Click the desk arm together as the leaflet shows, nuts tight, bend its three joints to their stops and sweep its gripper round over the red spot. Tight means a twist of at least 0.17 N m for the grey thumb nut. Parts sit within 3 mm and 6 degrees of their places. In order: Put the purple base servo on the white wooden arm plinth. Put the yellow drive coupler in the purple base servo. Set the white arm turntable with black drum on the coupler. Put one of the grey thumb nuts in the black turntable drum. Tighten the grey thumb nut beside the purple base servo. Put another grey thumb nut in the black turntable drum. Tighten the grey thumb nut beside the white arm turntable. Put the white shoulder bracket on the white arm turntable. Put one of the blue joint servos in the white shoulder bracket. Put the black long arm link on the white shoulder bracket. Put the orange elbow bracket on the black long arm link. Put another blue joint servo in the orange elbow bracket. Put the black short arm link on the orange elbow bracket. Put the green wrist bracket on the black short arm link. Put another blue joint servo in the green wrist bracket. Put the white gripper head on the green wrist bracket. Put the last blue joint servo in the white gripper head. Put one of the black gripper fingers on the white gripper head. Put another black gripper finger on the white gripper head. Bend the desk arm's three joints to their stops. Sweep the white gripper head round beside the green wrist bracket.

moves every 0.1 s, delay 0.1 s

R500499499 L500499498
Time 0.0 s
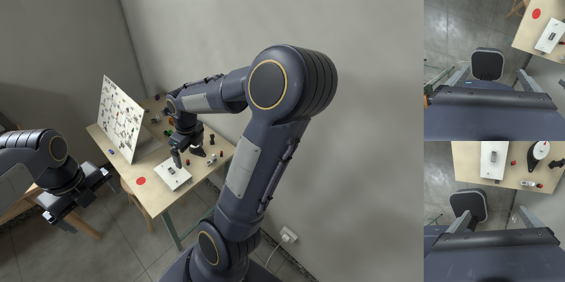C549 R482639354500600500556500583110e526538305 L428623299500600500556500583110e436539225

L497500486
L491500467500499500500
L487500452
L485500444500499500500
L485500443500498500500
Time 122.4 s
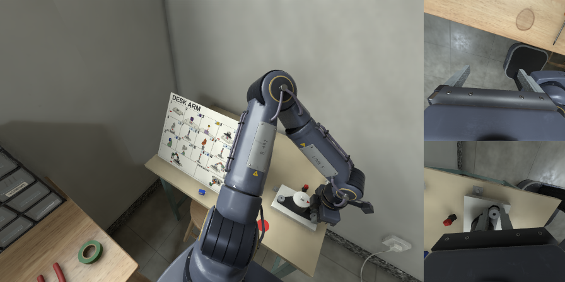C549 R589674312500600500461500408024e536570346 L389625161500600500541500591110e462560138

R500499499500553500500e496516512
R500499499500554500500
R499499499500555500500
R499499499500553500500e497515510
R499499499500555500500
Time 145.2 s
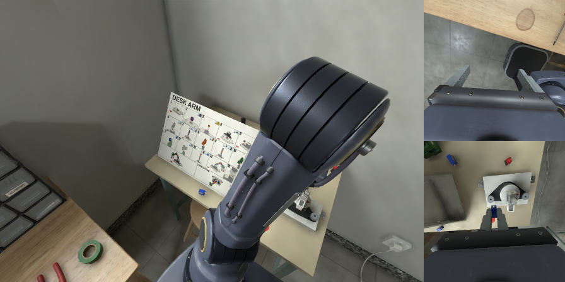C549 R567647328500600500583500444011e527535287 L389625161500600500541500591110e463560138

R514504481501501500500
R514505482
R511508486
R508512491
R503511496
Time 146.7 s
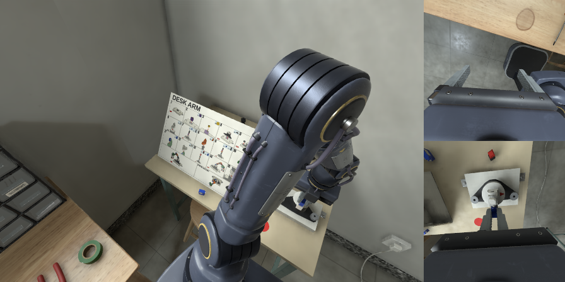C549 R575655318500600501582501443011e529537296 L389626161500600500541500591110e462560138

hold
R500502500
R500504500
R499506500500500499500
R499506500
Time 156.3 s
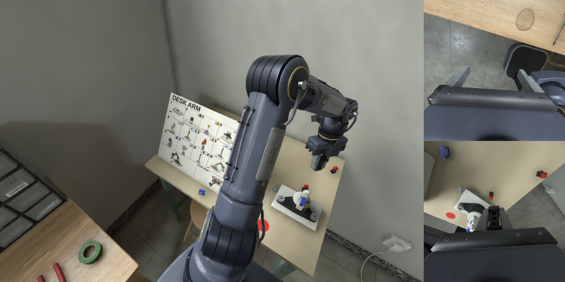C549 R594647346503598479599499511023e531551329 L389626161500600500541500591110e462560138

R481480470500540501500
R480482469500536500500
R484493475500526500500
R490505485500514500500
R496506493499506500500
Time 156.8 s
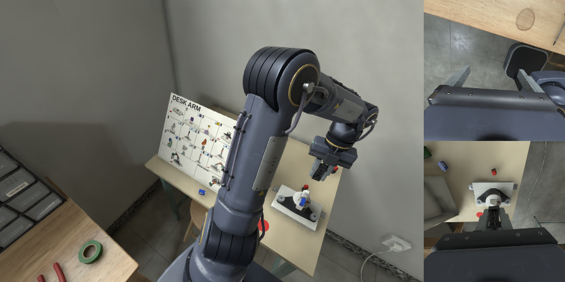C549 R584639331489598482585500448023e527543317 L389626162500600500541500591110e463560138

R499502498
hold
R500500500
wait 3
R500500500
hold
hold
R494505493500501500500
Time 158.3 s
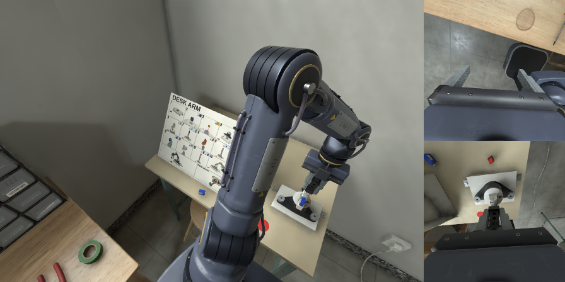C549 R580647324488598482581499442023e527543316 L389626161500600500541500591110e462560138

R500504500
R500503500
R500503500
R500503500
R501503501
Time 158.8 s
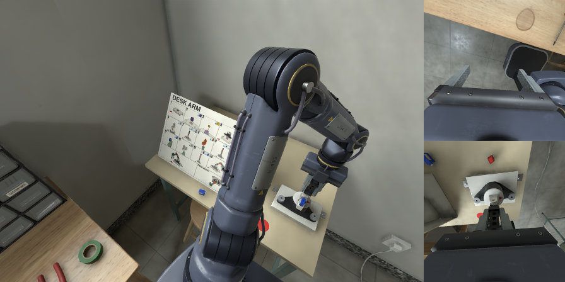C549 R580649324488598482581500442023e528544318 L389626161500600500541500591110e463560138

hold
hold
hold
R500503501
R500507501
R500508501
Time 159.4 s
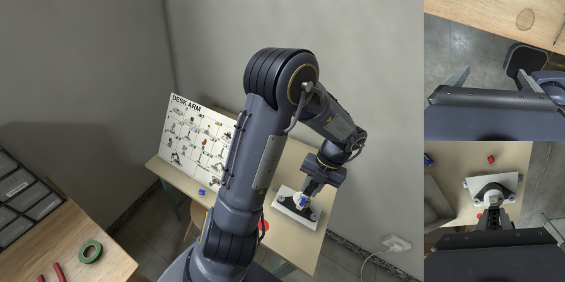C549 R580651324488598482581499442023e528544319 L389626161500600500541500591110e463560138

R500508501
R500509501
hold
R500508501500500499500
hold
hold
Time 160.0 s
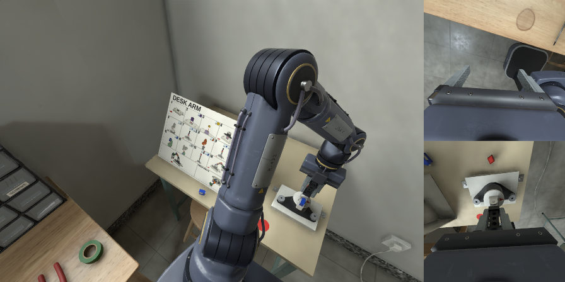C549 R580651325488598482581500442023e529545321 L389626162500600500541500591110e463560138

R500505501
R500502500
R500500500
R500498500
hold
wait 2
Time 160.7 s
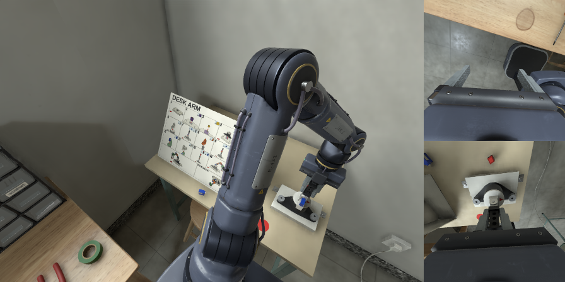C549 R579651324488598482581500442023e528544319 L389626161500600500541500591110e462560138

R500497500500500499510
R500497500500500499508
hold
hold
hold
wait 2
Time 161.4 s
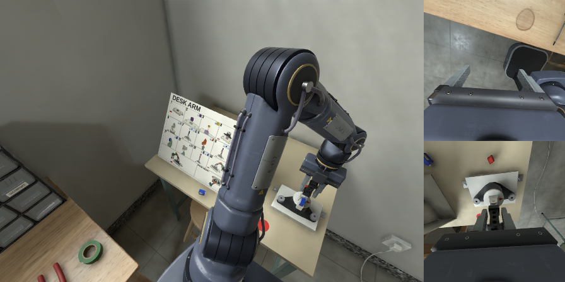C549 R580650324489598482581499442031e528544319 L389626161500600500541500591110e462560138

hold
R503480504
R507461510
R514456518500497500500
R522462528500493500515
R532478538501486500500
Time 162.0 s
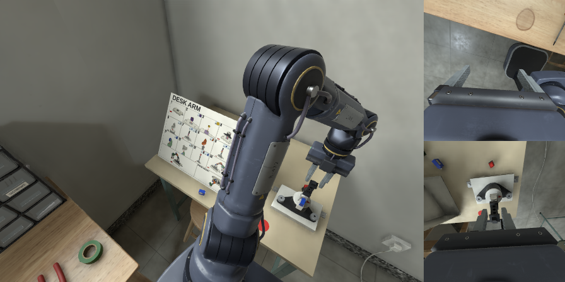C549 R583638328489598482582499443031e527541313 L389626162500600500541500591110e463560138

R536496544502480499500
R532508549503475499500e513531544
R524514553503472499500
R506517554504469500500
R487519553504467500500
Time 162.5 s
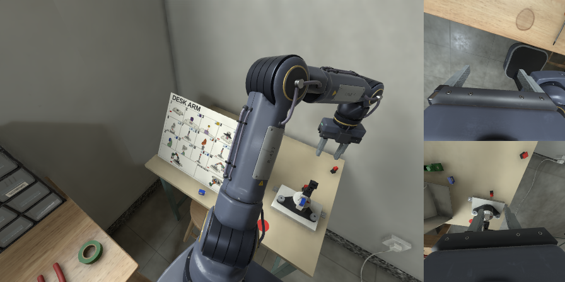C549 R599634352497599483597499477046e532554332 L389626161500600500541500591110e462560138

R472519549505466500500
R463519545505465500500
R459518541504465501500
R457518540504465502500
R456517538504466503500
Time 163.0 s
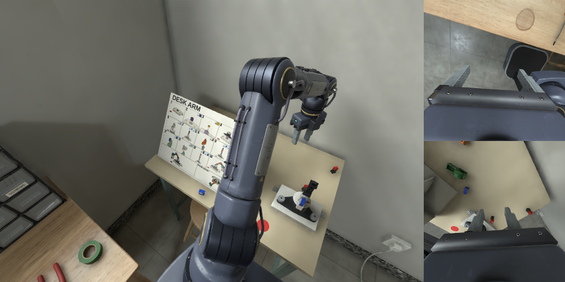C549 R585645377504600491592500540046e528555336 L389626161500600500541500591110e462560138

R456517537503468503500
R456517538503470502500
R455518538503472502500
R458518534502477503500
R462520532501481503500
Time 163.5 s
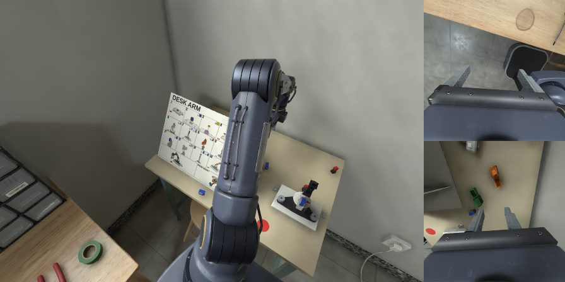C549 R561654398502600498554500584046e524559341 L389626161500600500541500591110e463560138

R472523523501487502500
R483524513501492501500
R493515505
R499505501
hold
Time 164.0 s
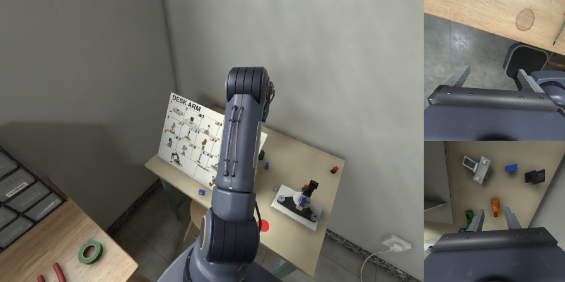C549 R548665409500600499534501594046e521566348 L389626161500600500541500591110e463560137

R500499499500500500500
R500501499
R501510500
R501520500500500499500
R501525500
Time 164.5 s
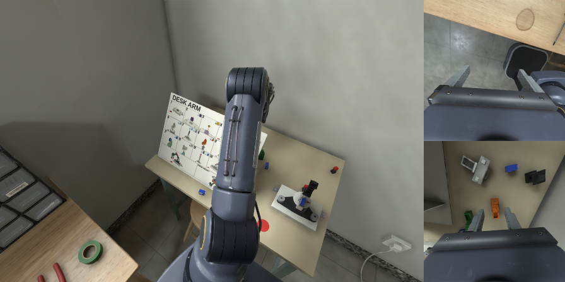C549 R548667409500600500534501594046e522567349 L389626161500600500541500591110e463560138

R500526500
R500522500e498512508
R500518499e498510507
R500509499e499505503
hold
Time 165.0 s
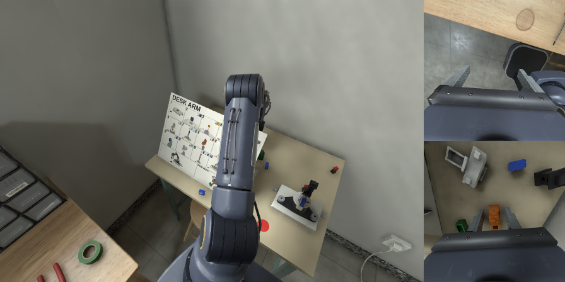C549 R548680409500600499534500594046e521574353 L389626161500600500541500591110e463560137

hold
R500499500501500500460
R500500499501500500460
R501500499500501500460
hold
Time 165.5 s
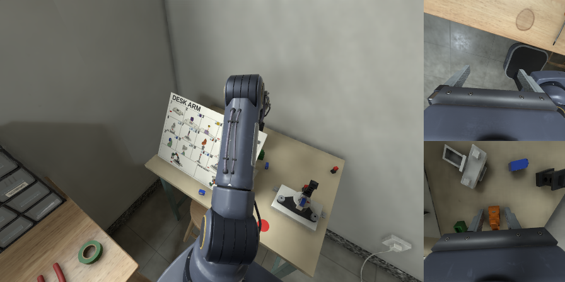C549 R548681409500600500534500594046e521574353 L389626161500600500541500591110e463560138

R500499500500500500466
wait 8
R500499499
hold
hold
R503481494500502500500
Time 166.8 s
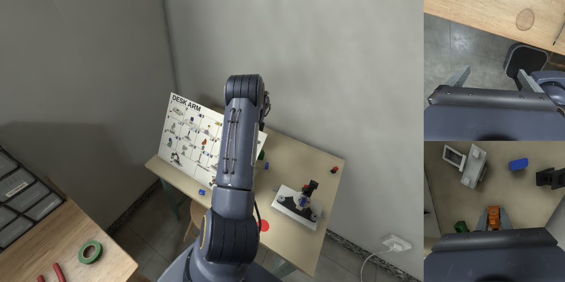C549 R548680409500600500535500594023e521574353 L389626161500600500541500591110e463560138

R507464488500505500500
R513457476500513500500
R519460465499522500500
R523464459499529500500
R524466457500534500500
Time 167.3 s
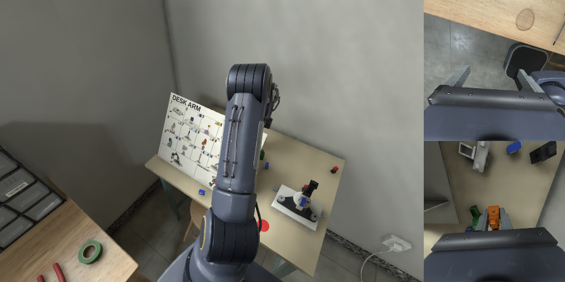C549 R554665400501600500552499586023e522561343 L389626161500600500541500591110e463560138

R523468457500536501500
R523468458499538501500
R523469459499539500500
R523469459499540500500
R523469459499540500500
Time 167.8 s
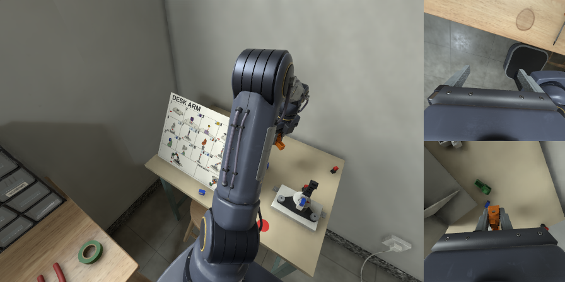C549 R566647377500600500594500533023e523547326 L389626161500600500541500591110e462560138

R524467457499540500500
R524467457499537500500
R524468458499534500500
R523472460500528500500
R521476463500523500500
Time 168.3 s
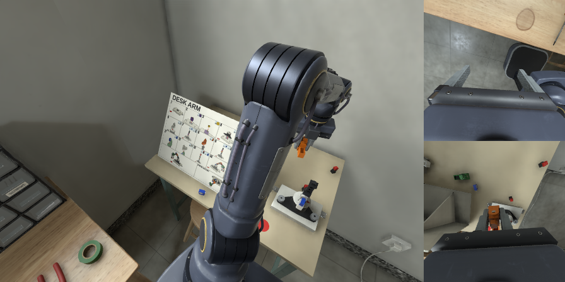C549 R579630354500600499593500464023e526539308 L389626161500600500541500591110e462560138

R514491473499514500500
R509504484499508500500
R504507494
R501502499
hold
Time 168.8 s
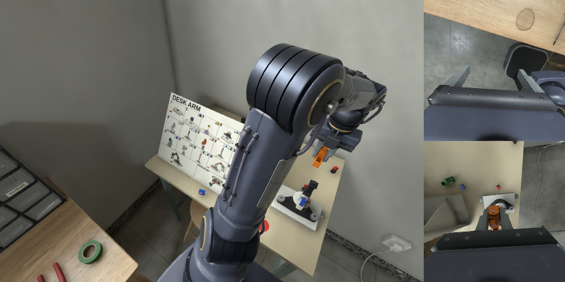C549 R586626342500600499581500442023e526537302 L389626161500600500541500591110e462560138

hold
hold
hold
R500500501
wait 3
R496502490
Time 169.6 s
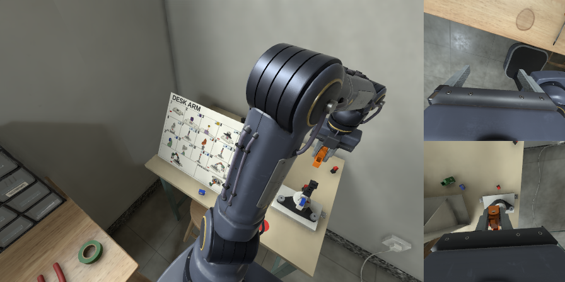C549 R586626342500600499581500442023e526537302 L389626161500600500541500591110e462560138

R492503480
R491503475501500500500
R491503475
R491505476
R492507477
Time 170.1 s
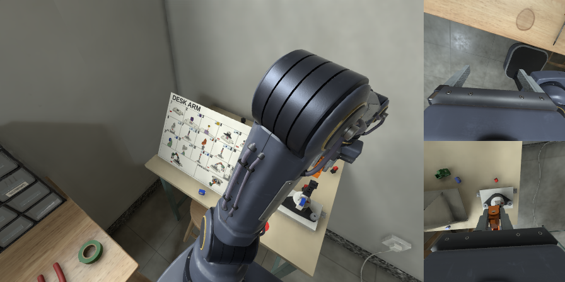C549 R582627332500600500581500442023e526535290 L389626161500600500541500591110e462560138

R494510483
R496513490500501500500
R498511495
R500506499
R500504500
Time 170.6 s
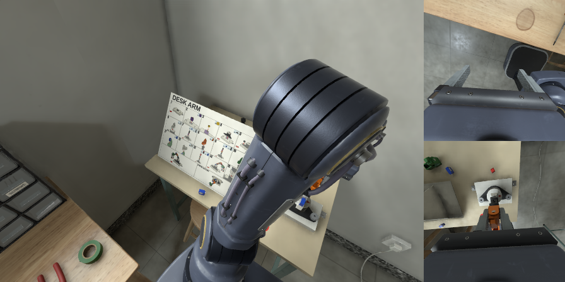C549 R580633324500600500581500441023e525535284 L389626161500600500541500591110e462560138

R500504501
R500504501
R500503500
hold
hold
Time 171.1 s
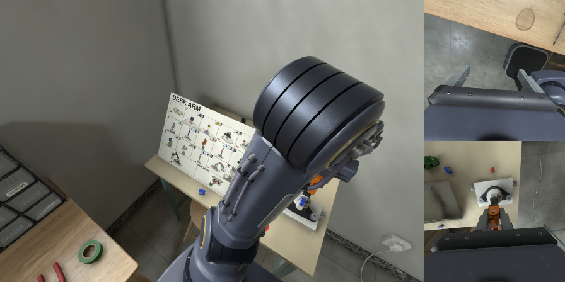C549 R580635324500600500581500441023e526535286 L389626161500600500541500591110e462560138

hold
R500504500
R500507500
R500508500
R499507500
R499508500
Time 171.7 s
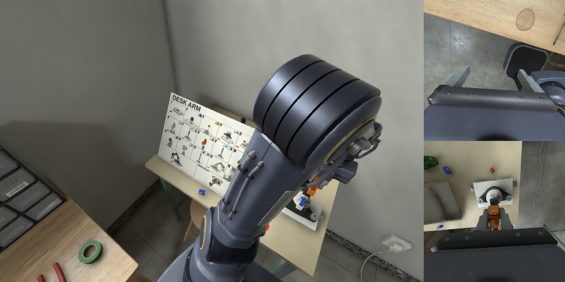C549 R580637324500600500581500441023e526535288 L389626162500600500541500591110e463560138

hold
R500507500499500499500
hold
hold
R500505500
R500502500
